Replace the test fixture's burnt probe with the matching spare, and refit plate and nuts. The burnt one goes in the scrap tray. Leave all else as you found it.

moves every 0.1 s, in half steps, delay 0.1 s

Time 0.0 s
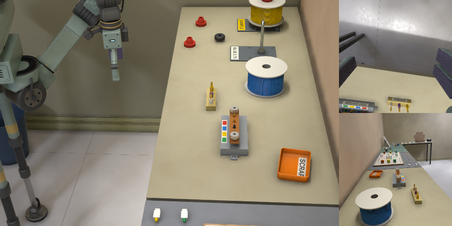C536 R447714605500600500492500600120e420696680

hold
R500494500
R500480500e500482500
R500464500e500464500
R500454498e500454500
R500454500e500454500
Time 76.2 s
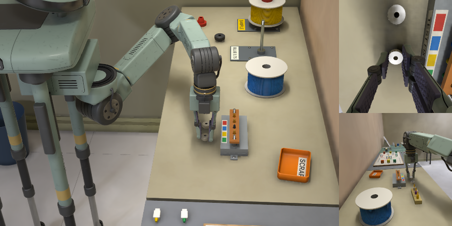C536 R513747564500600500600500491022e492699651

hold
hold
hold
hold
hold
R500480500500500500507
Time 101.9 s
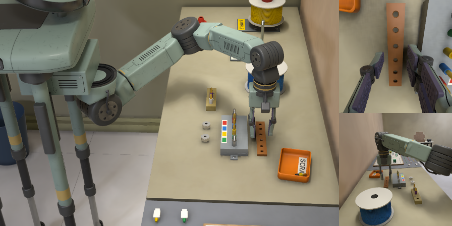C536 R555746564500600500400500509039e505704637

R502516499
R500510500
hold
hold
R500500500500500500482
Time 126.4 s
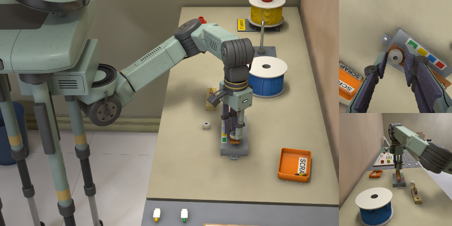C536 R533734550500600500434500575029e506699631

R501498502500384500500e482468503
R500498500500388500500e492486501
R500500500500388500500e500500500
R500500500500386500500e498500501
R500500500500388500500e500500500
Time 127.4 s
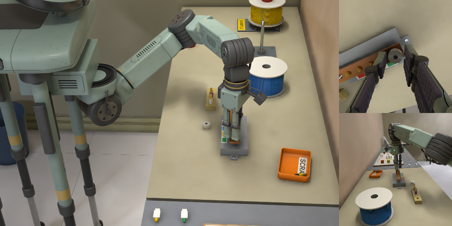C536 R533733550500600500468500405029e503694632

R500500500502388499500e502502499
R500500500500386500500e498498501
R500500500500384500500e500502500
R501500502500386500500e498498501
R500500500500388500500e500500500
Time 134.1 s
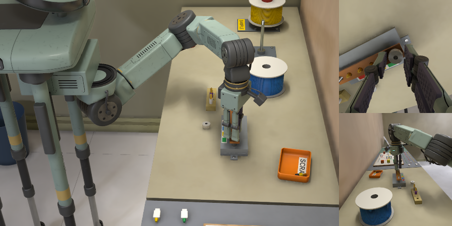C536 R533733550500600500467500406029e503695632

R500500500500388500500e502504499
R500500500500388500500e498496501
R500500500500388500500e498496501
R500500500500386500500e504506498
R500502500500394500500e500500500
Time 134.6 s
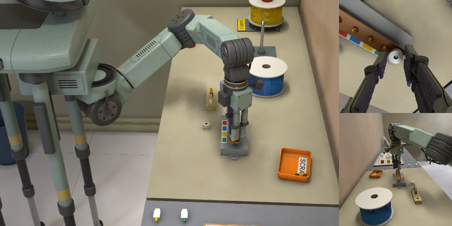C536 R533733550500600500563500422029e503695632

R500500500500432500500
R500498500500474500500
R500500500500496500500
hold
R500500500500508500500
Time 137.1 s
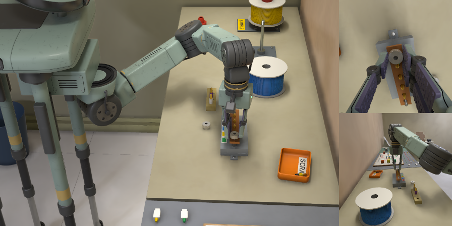C536 R533734550500600500407500537029e508702631

hold
R500498500500492500500
R500500500500454500500e486476503
R500500500500412500500
R498500501500390500500
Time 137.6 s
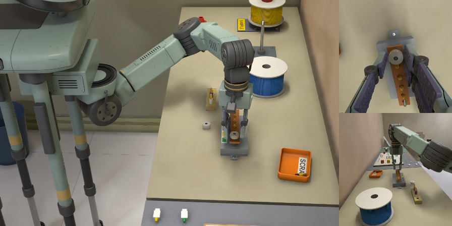C536 R533734550500600500400500508029e505698631

R500500500500386500500e486478503
R500500500500386500500e494492502
R500500500500394500487e501504502
R500498500500434500500
R500500500500482500500
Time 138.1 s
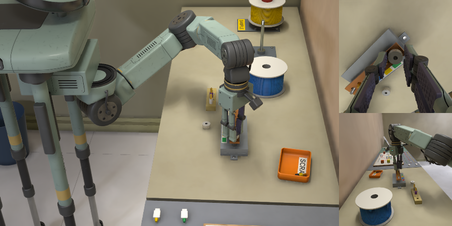C536 R534734550500600500432500427023e503695631

R500500500500544500500
R500500500500588500500
R500500500500608500500
R498500501498612501490
R498500501498614501500e510520498
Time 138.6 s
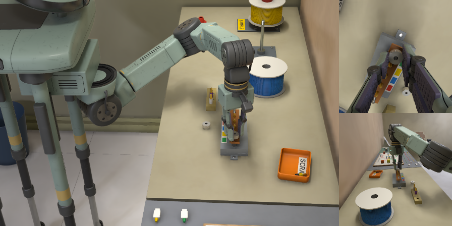C536 R534734550500600500401500489022e508703631

R498500501500606500510e502502499
R500500500501566502507
R500500500501526502500e499496498
R500500500500504500500
R500498500499492498500
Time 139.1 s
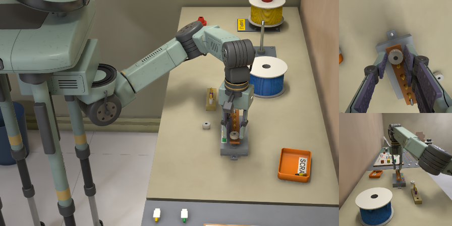C536 R533734550500600500408500539029e508703631

R500500500500454500500
R500500500500412500500
R500500500500392500500
R500500500500386500500e477462503
R500500500500384500500e490482502
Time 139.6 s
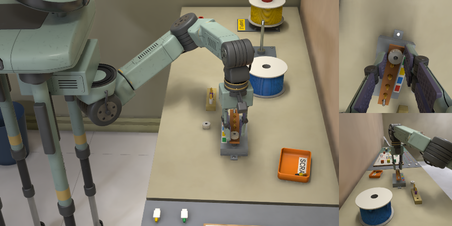C536 R533734549500600500406500467029e503695632

R501500502500394500487e496496502
R500500500500436500500
R500500500500486500500
R500498500500544500500
R500500500500588500500
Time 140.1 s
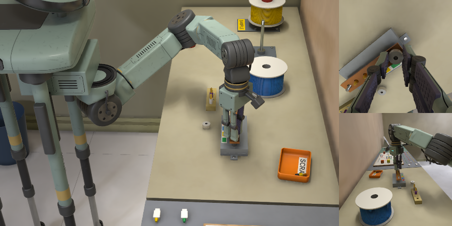C536 R534734550500600500423500436023e504696632

R500500500500608500500
R500500500500610500500
R500500500500614500490e512520497
R498500501500604500510
R498500501500568500507
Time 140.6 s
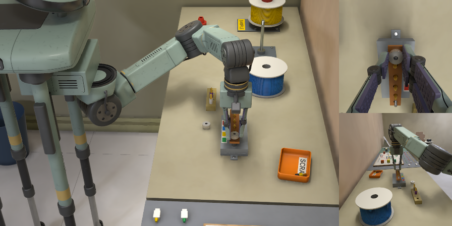C536 R533734550501600500404500528024e508704631

R500500500
R500498500500504500500
R500500500500492500500
R500500500500454500500
R500500500500412500500
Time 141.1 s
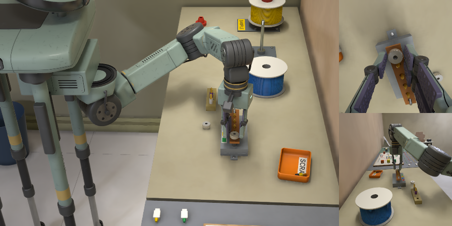C536 R533734550500600500403500526029e508704631

R500500500500392500500
R500500500500388500500
R500500500500388500500e482470503
R500498500498392501487e490484502
R500500500498434501500
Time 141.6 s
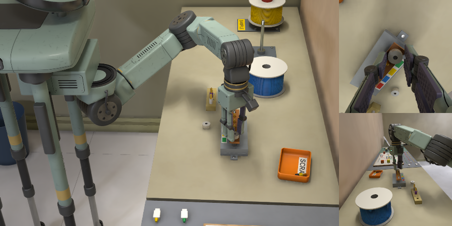C536 R533734550500600500426500433028e503695632

R500500500500484500500
R500500500500542500500
R500500500500588500500
R500500500500612500500
R499500498500612500490
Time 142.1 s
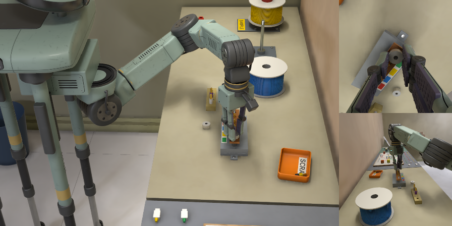C536 R534734550500600500405500469022e506700631

R500500500500612500500e511520495
R500500500500606500510
R500500500500566500507e504508498
R498500501500526500500
R498500501500504500500
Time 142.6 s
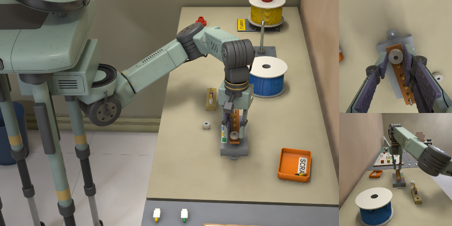C536 R533734550500600500408500539029e508704630

hold
hold
hold
R500500500500454500500
R500500500500408500500
R500498500500388500500
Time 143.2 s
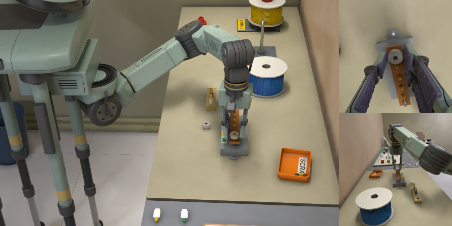C536 R533734550500600500400500508029e507701631

R500500500500388500500
R500500500500388500500e484472502
R500500500500394500487e492488501
R500500500500432500500
R500500500500484500500
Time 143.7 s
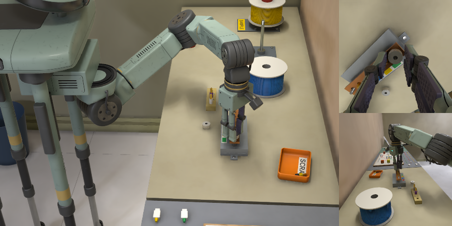C536 R533734550500600500432500427026e503694632

R500498500500544500500
R500500500500588500500
R500500500500608500500
R500500500500614500500
R500498500498612501490e512520497
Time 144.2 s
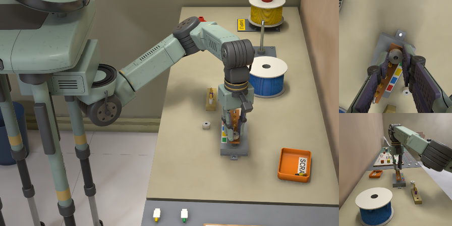C536 R534734550500600501401500489022e507702631

R500498500498606501510
R500498500500566500507
hold
hold
R500502500500492500500
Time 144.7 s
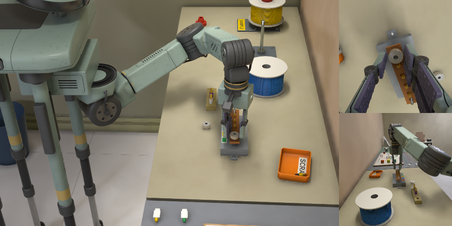C536 R534734550500600500408500539029e509705630

R500502500500454500500
R498500501500412500500e477460507
R498498501500390500500
R500500500498388501500
R502500499498384501500e488478503
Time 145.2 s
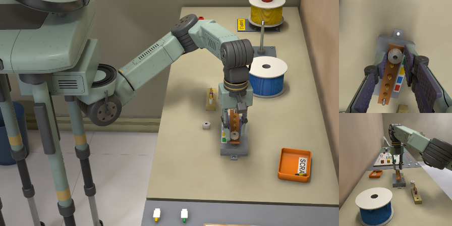C536 R533734550500600500405500467029e504696632

R500500500500394500486e492488501
R500500500500432500500
R500500500500484500500
R500498500500544500500
R500500500500588500500
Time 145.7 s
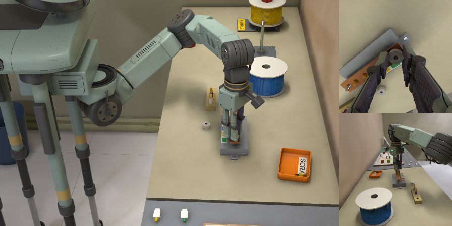C536 R533734550500600500424500435023e503695632

R500500500500608500500
R500500500500612500500
R500498500500614500490e516528496
R500498500500604500510e506510500
R500498500500566500507
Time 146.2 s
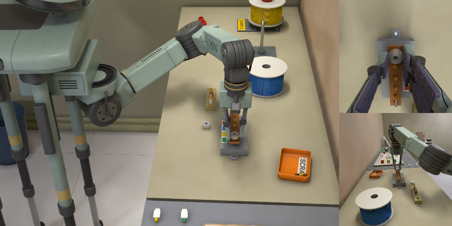C536 R534734550500600500404500529023e508704631

R500500500500524500500
hold
R499500498500492500500
R500498500500454500500
R500500500500412500500
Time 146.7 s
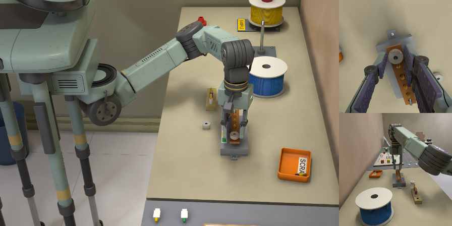C536 R533734549500600500404500527029e508703631

R500500500500390500500
R498500501500386500500
R501500502500386500500e484476504
R500500500499394498487e488484503
R500500500498434501500
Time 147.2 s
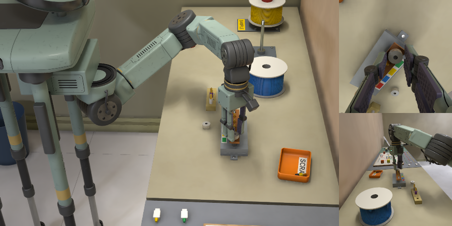C536 R534734550500600501425500433029e503694632

R500498500500480500500
R500500500500518500500
R500500500500540500500
R500500500500548500500
R500500500500552500500
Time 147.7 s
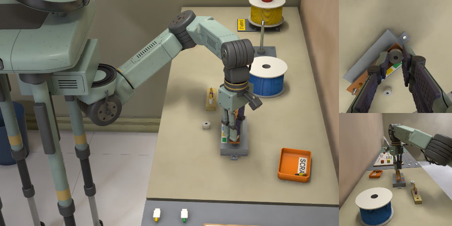C536 R533734550500600500418500443022e504696632

R500500500500550500490
R500500500500550500500
R500500500500552500500
R500500500500552500500
R500500500500552500500
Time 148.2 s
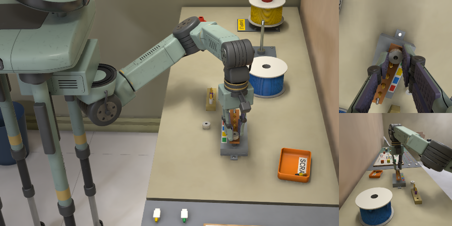C536 R533734550500600500401500485022e507701631

R500500500500552500500
R500500500500552500500
R500500500500548500500e496494502
R500500500500534500500
hold
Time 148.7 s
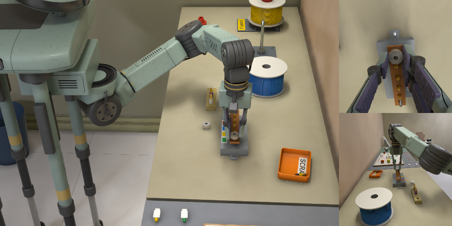C536 R534734549500600500403500523022e507702631

hold
hold
R500500500501520502500
R500500500501532502500
R499500503500528500500
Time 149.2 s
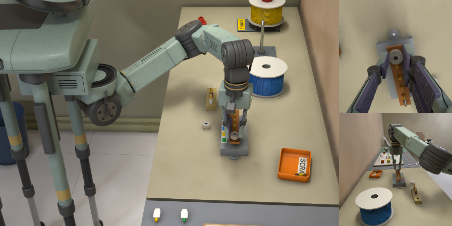C536 R533734549500600500406500533022e508703630

hold
hold
R500500500501502502510
R500500500501502502507
hold
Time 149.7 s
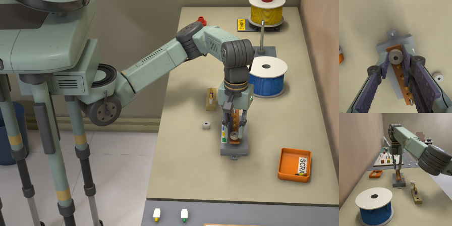C536 R534734550500600500408500539026e508704630

hold
R500500500500492500500
R500500500500454500500
R500500500500412500500
R500498500500390500500
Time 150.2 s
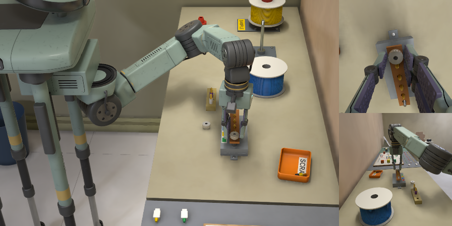C536 R533734549500600500400500507029e507701631

R501498502500388500500
R499500503500386500500e484476504
R498500501500396500487e496496502
R500500500500434500500
R500500500500480500500
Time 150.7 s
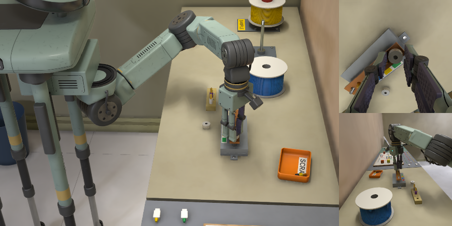C536 R533734550500600500432500427026e503695632

R500500500500518500500
R500500500500540500500
R500500500500550500500
R498500501500552500500
R500500500500552500490
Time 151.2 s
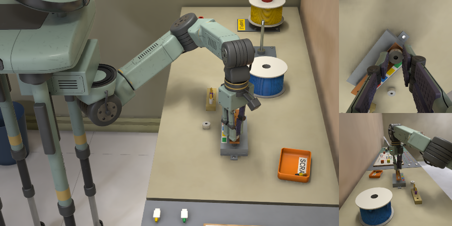C536 R533734550500600500413500450023e505698631

R500500500500552500500
R500500500500554500500
R500500500500554500500
R498500501500554500500
R498500501500556500500e500500500
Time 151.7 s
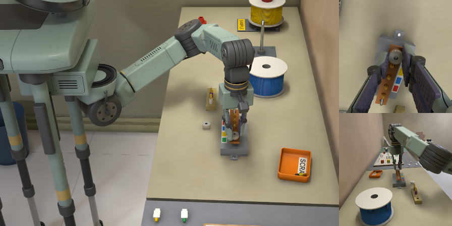C536 R534734549500600500400500493022e508703631

R499500503500554500500
R500500500501550502500
R500500500501534502500
hold
R498500501500506500500
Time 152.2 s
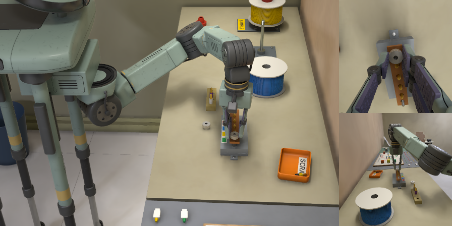C536 R534734550500600500403500524022e508704630

hold
R498500501500506500500
R500500500500520500500e500498500
R500500500500532500500e496492502
R498500501500526500500
hold
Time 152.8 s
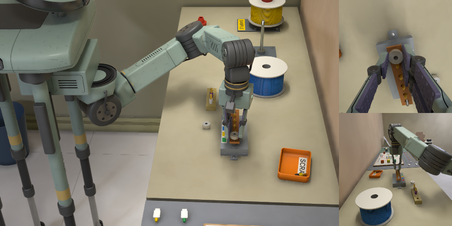C536 R533734549500600500407500536022e508703631

hold
R501500502502504499510
R501500502502502499507
R501500502500502500500
R499500503
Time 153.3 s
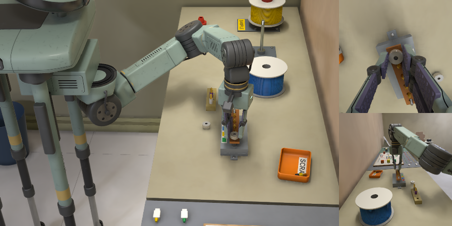C536 R534734549500600500408500539029e508703631

R500500500500494500500
R500500500500454500500
R500498500500412500500
R500496500500392500500
R500496500500386500500
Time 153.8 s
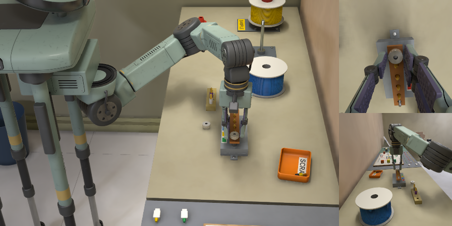C536 R533734550500600500400500498029e505697631

R500496500500384500500e486476502
R500496500500386500500e500500500
R500496500500386500500e498498501
R501496502500394500500e500502500
R498492505500434500500e502506504
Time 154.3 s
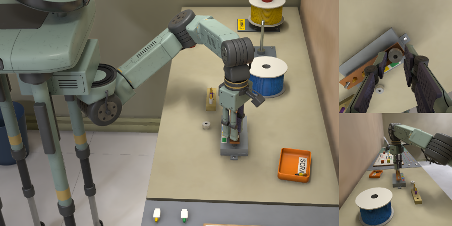C536 R533732550500600500451500413029e503694631

R494490511500472500500e498504510
R487490521500484500500e488494518
R483496527500476500500e480492525
R480500534500468500500
R476500540500466500505
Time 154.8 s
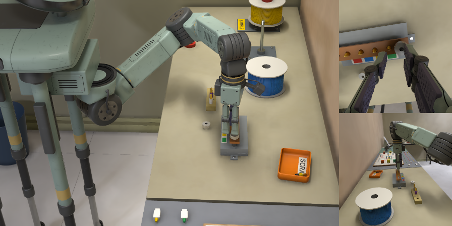C536 R531731554500600500481500402029e499693637

R474498543500464500500e476504540
R473500544501462502500e482518540
R473500546501464502500e476512540
R473500546500464500500e463500541
R473498546500464500500
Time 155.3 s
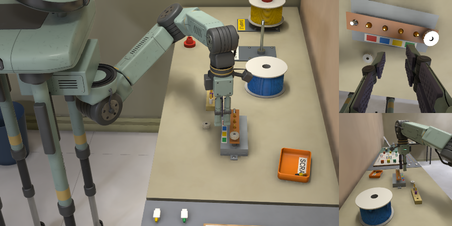C536 R523731566500600500515500401034e491695649

R473500546501464502500
R473504544501464502500
R476510540500464500500
R480518534500464500500
R486526523501464502500e481512523
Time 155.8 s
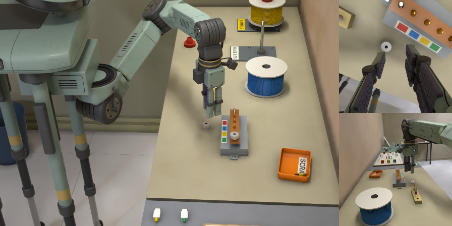C536 R517732578501600500547499412034e478693658

R493528514501464502500e502524514
R498526505500462500500e501516508
R499520503500462500500e493500505
R500516500500466500500e499502503
R500510500500480500500e503506501
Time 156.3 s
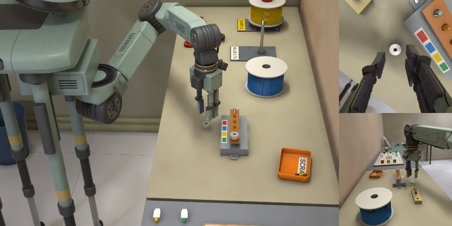C536 R515738580500600500574500433034e478696661

R500504500e503504501
Re502500499
R500500500500500500500
hold
hold
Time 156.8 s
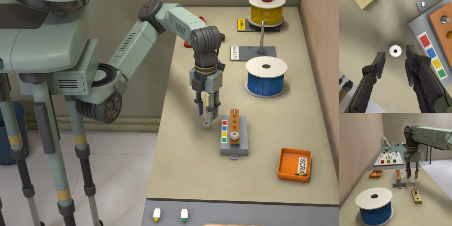C536 R515739580500600500578500437034e478697661

hold
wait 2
R500516500
R500534500
R498536501
R498526501
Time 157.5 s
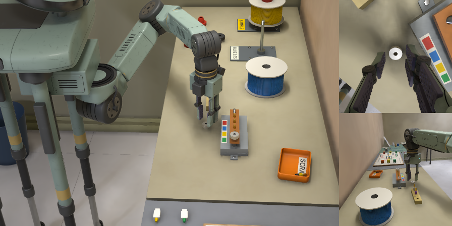C536 R515745580500600500578500437034e478698662

R500514500
hold
hold
R500498500500500500482
hold
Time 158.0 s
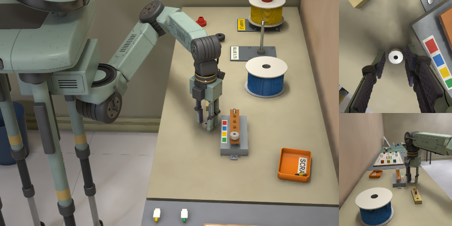C536 R515746580500600500578500437033e478699662

R500500500
hold
hold
hold
hold
